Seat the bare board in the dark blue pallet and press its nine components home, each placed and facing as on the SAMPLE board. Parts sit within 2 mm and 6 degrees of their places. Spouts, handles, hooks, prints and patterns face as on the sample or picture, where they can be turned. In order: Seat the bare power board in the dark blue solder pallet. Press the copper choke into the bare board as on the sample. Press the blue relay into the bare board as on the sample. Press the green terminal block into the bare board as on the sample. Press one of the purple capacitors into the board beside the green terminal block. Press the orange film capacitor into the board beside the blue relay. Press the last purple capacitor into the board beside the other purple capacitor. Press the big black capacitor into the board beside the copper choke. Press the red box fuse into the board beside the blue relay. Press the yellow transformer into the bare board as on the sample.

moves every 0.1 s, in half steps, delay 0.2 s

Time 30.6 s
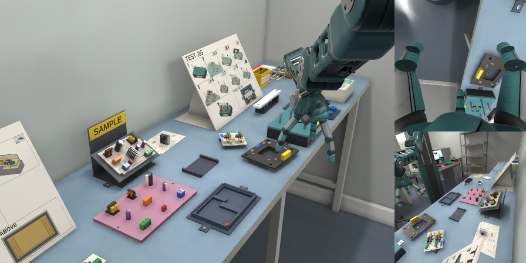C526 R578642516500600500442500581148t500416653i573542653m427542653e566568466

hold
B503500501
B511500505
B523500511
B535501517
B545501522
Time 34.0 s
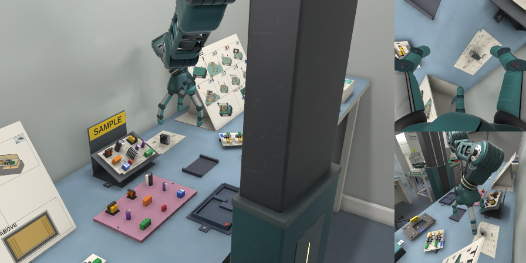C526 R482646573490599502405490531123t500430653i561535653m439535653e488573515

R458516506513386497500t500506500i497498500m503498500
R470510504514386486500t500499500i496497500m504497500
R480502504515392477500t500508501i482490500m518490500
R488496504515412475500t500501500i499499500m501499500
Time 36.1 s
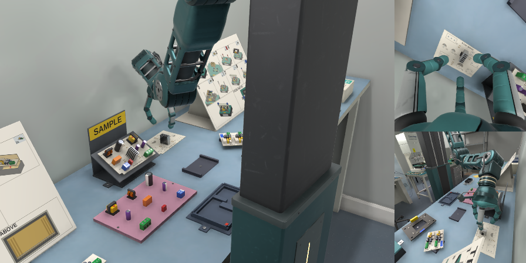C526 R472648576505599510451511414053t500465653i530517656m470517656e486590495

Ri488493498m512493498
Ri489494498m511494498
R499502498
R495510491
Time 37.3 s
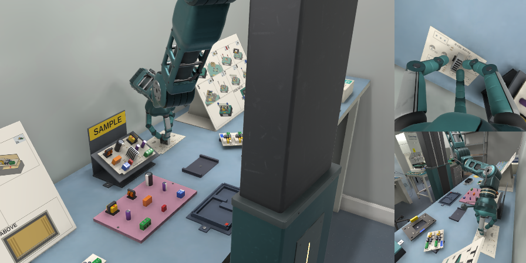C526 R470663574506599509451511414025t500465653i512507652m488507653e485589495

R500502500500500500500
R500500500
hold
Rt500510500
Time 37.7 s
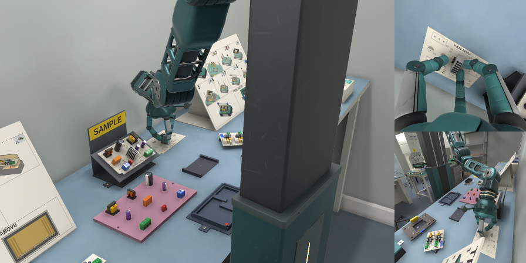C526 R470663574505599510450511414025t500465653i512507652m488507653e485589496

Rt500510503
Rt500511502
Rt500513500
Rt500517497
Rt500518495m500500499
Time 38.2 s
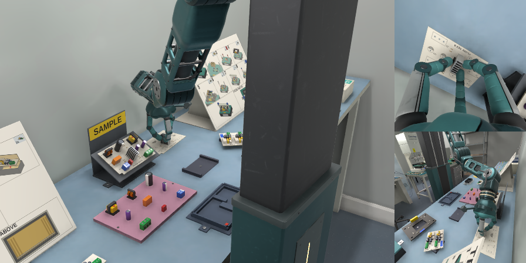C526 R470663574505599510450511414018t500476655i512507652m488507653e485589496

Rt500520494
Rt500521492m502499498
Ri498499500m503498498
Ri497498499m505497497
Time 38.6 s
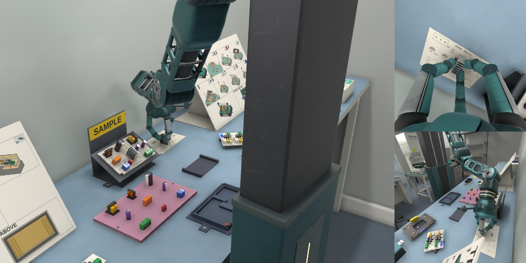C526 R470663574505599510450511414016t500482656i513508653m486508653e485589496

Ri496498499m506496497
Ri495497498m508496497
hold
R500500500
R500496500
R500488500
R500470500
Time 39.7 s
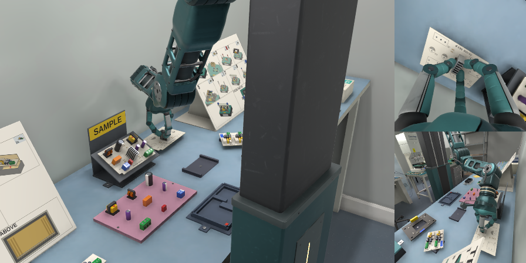C526 R470656574505599510450511414016t500482656i513508653m487508653e486591494

R500470500
R500484500
hold
hold
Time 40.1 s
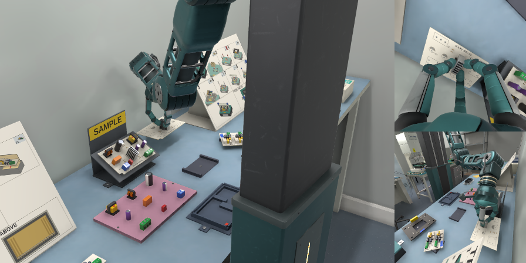C526 R470648574505599510450511414016t500482656i513508653m487508653e486591493

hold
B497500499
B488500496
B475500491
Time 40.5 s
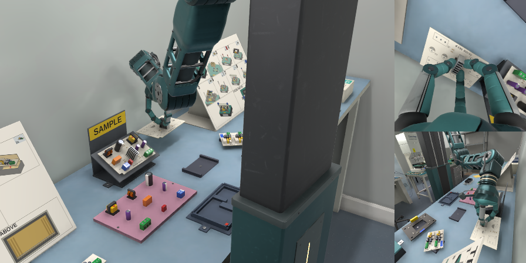C526 R470648574505599509450511414016t500482656i513508653m487508653e486591493

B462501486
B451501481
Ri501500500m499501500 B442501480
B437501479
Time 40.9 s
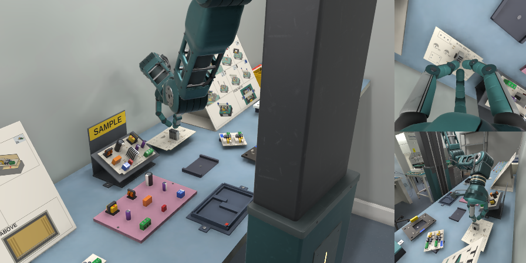C526 R485648566506599509448511416001t500496651i510506652m491505651e499591485

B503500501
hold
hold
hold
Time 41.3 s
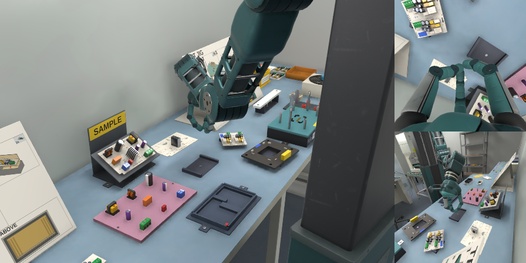C526 R503641556502599512445512418003t500500649i513507653m487507652e505590482

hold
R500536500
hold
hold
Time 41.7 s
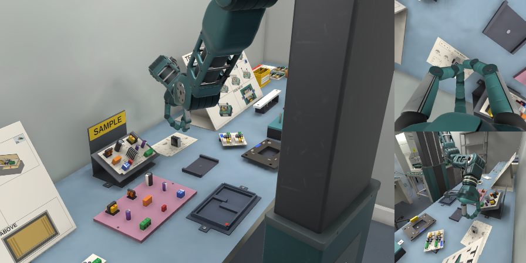C526 R485652568508599507447510416003t500500649i513507653m487507652e501589484

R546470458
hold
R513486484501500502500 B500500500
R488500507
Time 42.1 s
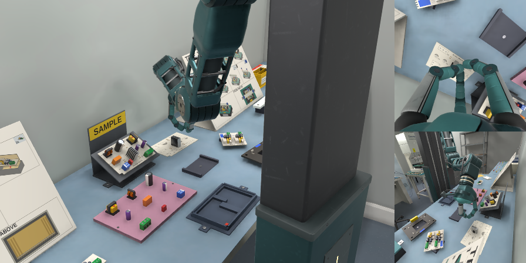C526 R493648561505599509446511416003t500500649i513507653m487507652e506594478

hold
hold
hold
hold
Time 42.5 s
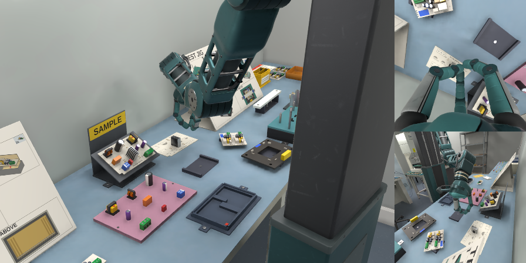C526 R491648563506599509447510416003t500500649i513507653m487507652e503591482

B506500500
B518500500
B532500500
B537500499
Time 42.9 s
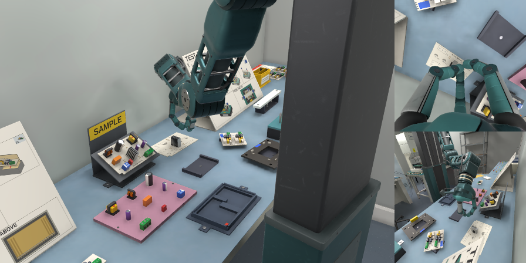C526 R491646563505599509447511416003t500500649i513507653m487507652e501591484

B531500499
B516500499
hold
hold
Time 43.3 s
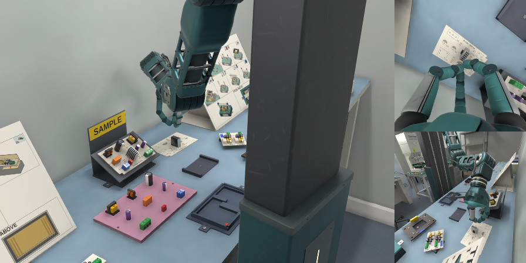C526 R477650575507599507447510416003t500500649i513507653m487507652e492591492

hold
hold
hold
hold
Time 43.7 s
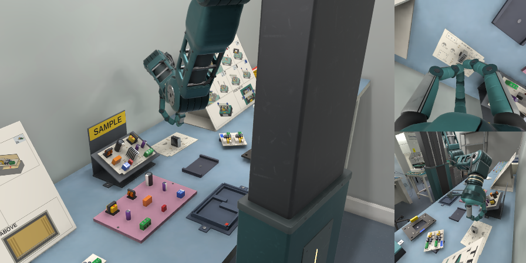C526 R483646571505599509446511416003t500500649i513507653m487507652e493591491

hold
hold
hold
hold
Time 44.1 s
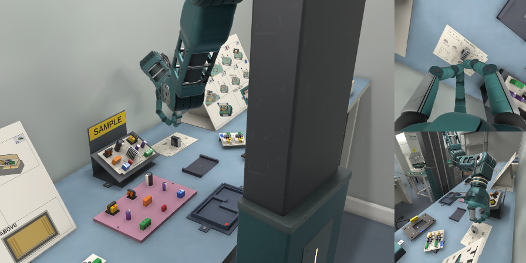C526 R480648573506599508447510416003t500500649i513507653m487507652e492591492

Rt500489501
R494504505t500490500
Rt500489500
Rt500485502
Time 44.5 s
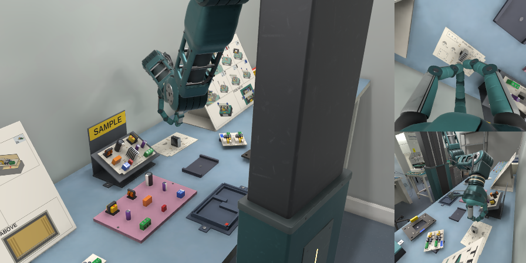C526 R480648573506599509447510416008t500493649i513507653m487507652e492591491

Rt500483503
Rt500482503
Rt500485502
hold
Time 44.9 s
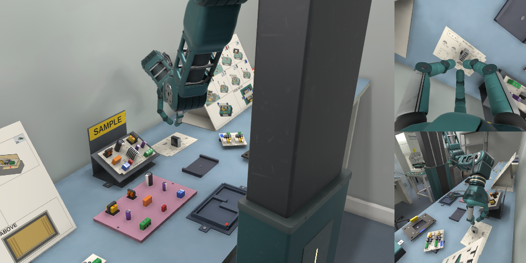C526 R480648572506599509447510416020t500475652i513507653m488507652e492591492

hold
hold
hold
R498508491500502500500
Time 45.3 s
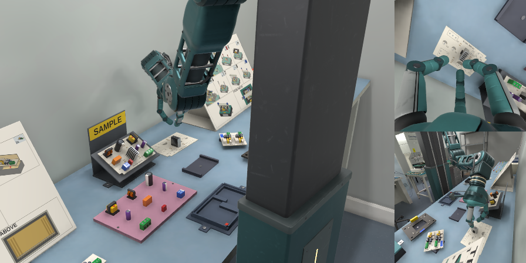C526 R480648573506599509447510416026t500465653i513507653m488507652e492591492

R493522485500506500500
R492542481500510500500
R495556484500510500500
R501558492502508499500
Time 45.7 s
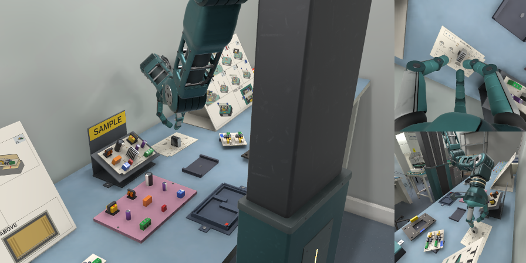C526 R479652570506599508443510418026t500465653i513507653m488507652e492592490

R503548500
R504532505
R504518505
hold
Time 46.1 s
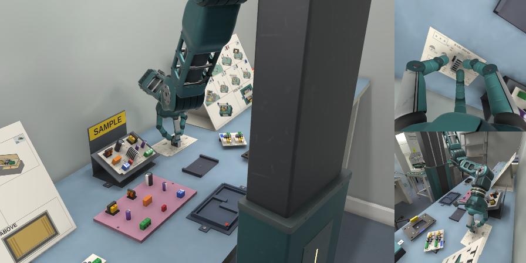C526 R479663569507599509441511420026t500465653i513507653m488507652e491590492

hold
hold
hold
Rt500510500
Rt500510503
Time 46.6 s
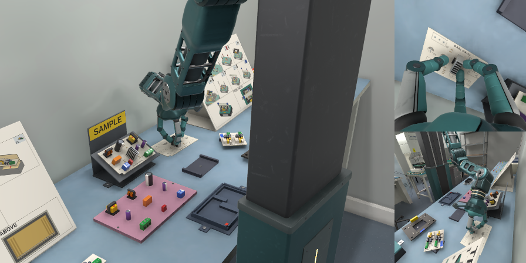C526 R480663570507599509441511420026t500465653i513507653m488507652e491590492

Rt500510503
Rt500513500
Rt500517497
Rt500519495
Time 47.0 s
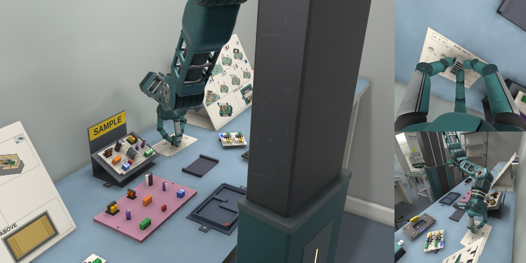C526 R480663570507599509441511420018t500477655i513507653m488507652e491590492

Rt500520493i499499499
Rt500522491i497498499m502499500
Rt500521491i496498498m503498500
Ri495497498m505497499
Ri494496497m506497498
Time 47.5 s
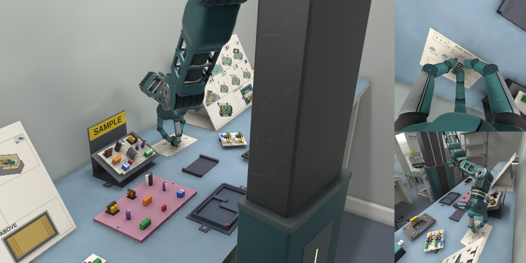C526 R480663570507599509441511420016t500482656i513508653m487508653e491590492

Ri492496496m507496497
R500500500
R500494500
R500486500
R500472500
R500462500
R500464500
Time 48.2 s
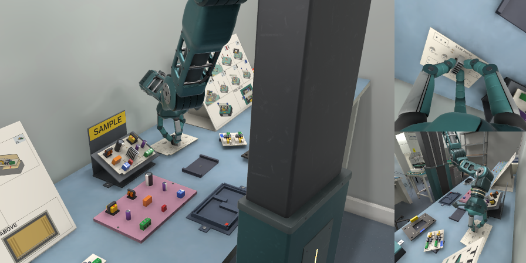C526 R480660570507599509441511420016t500482656i513508653m487508653e491591491

R500472500
R500484500
hold
hold
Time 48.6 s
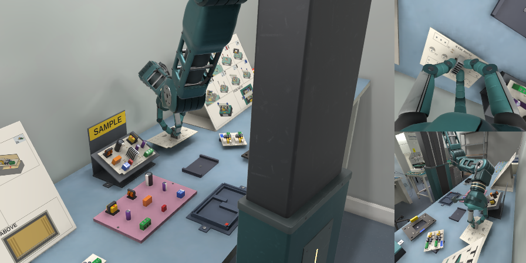C526 R480654570507599509441511420016t500482656i513508653m487508653e491592490

hold
hold
hold
R500500503
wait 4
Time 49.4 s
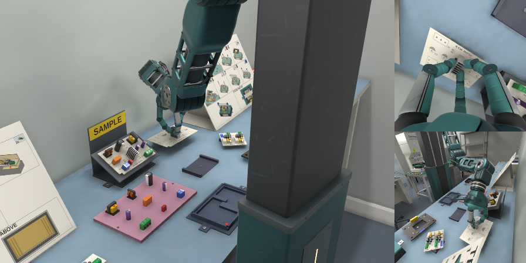C526 R480654570507599509441511420016t500482656i513508653m487508653e491591491

B493500499
B481500498
B466500496
B454500494
B445500493
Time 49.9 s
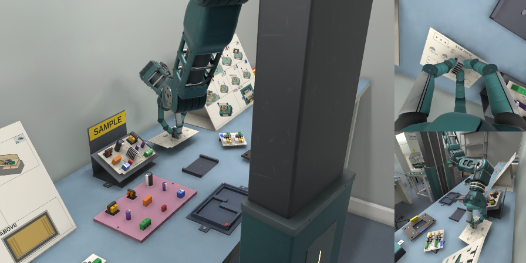C526 R483655568508599508440511420016t500482656i513508653m487508653e497591486

B440501492
B437501491
B438501493
B443500495
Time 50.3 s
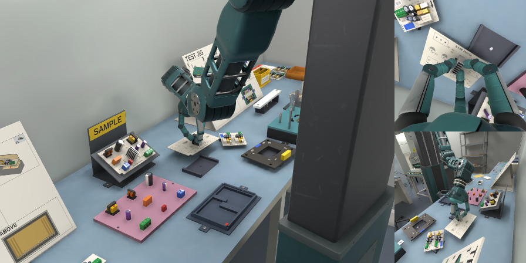C526 R504654552507599509438511422016t500482656i513508653m487508653e516591470

B451500495
B462500495
B475500496
B488500498
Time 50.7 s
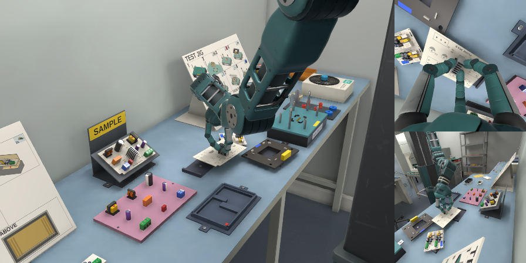C526 R523654536507599509437511423016t500482656i513508653m487508653e532591456

hold
hold
hold
hold
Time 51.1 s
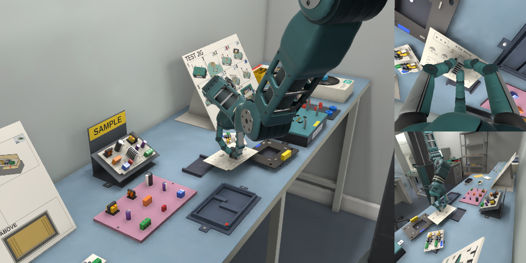C526 R527654533507599509437511423016t500482656i513508653m487508653e535591454

hold
hold
hold
R498500501
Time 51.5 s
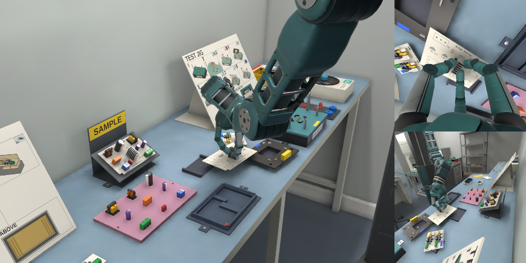C526 R527654533507599509437511423016t500482656i513508653m487508653e535591454

hold
hold
R501492494
R499488486
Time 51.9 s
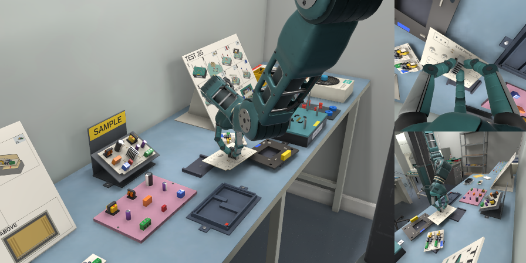C526 R527654534507599508437511423016t500482656i513508653m487508653e535591454

R494486458500496500500
R491486425500494500500
R487490395500494500500
R486496375500494500500
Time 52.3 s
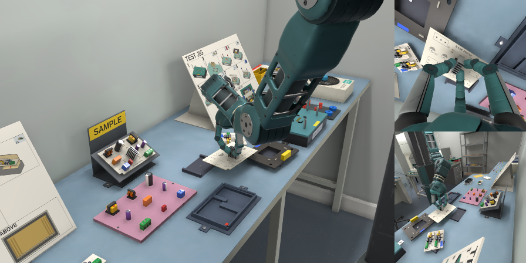C526 R526652528507599509438511422016t500482656i513508653m487508653e537596445

R485500368500492500500
R485500370498492501500
R486504375498492501500
R488508384498492501500
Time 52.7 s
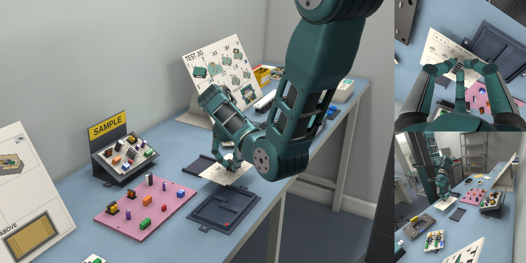C526 R523651502507599510442512419016t500482656i513508653m487508653e543603423

R491518409
R493526441
R496526473499498498500
R498518494
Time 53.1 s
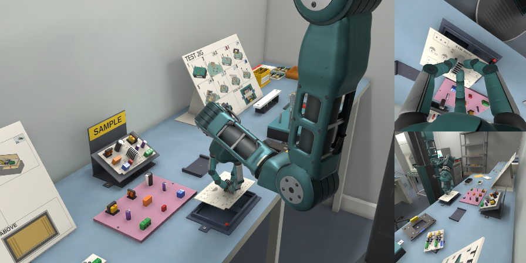C526 R520653480506599510446511417016t500482656i513508653m487508653e552605410

R498510501
R498504501498500501500
hold
hold
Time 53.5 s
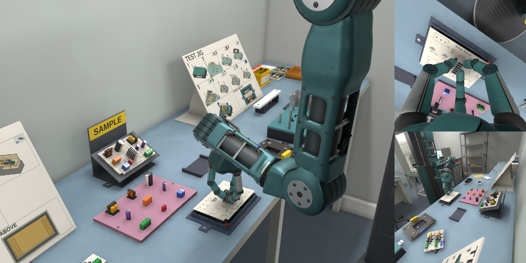C526 R520657478506599510446511416016t500482656i513508653m487508653e552605410

hold
hold
R501502502
R503504500501500502500
R504506499501498502500
